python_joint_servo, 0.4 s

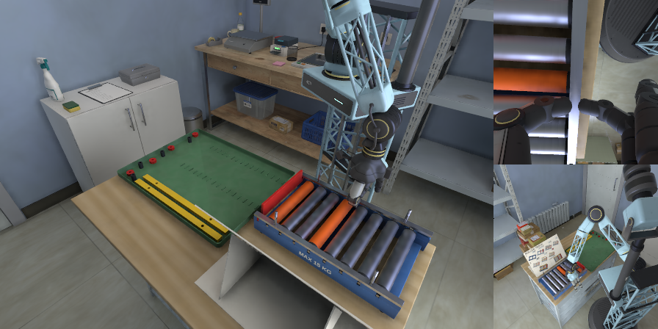R joints -31 45 38 128 -64 29 -86, 277 447 74, 0 0 -100, -89 -46 0, 8, tips 0 -18 159, 30 102 174, 0 14 160, -30 95 176. Torso joints 626. Base. Camera 860 930 715, -30 -74 -60, -93 38 0
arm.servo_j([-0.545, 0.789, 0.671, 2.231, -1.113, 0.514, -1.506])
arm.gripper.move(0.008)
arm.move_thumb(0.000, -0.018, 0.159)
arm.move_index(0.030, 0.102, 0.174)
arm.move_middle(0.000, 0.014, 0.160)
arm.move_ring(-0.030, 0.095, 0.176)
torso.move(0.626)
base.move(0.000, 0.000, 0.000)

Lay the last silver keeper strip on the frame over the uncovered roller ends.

arm.servo_j([-0.555, 0.794, 0.659, 2.230, -1.127, 0.505, -1.493])
arm.gripper.move(0.000)
arm.move_thumb(0.000, -0.009, 0.154)
arm.move_index(0.030, 0.108, 0.170)
arm.move_middle(0.000, 0.000, 0.153)
arm.move_ring(-0.030, 0.095, 0.175)
